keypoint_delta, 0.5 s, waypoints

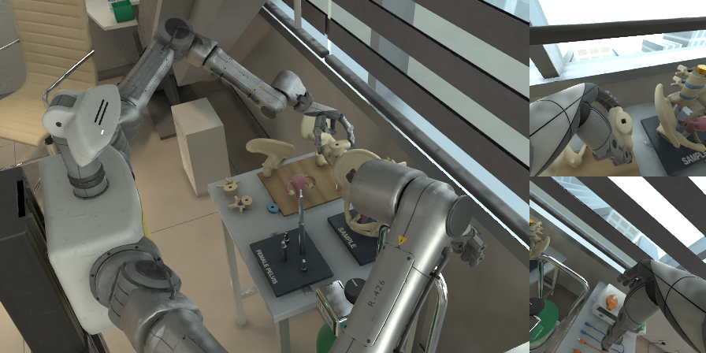R 220 653 553, 0 100 0, 93 0 37, 104, tips 9 -10 133, 25 112 135, 7 113 135, -11 113 131. L 148 944 1267, 17 86 -48, -92 -4 -40, 83, tips 11 -2 134, 26 -101 136, 6 -101 135, -11 -46 60. Base. Camera 1117, -4 64 77, 100 7 0

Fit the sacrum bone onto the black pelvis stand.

R499499500501501501501501501 L465437423440499545427504449t501475500i499510501m500511499r500500500 B500500500
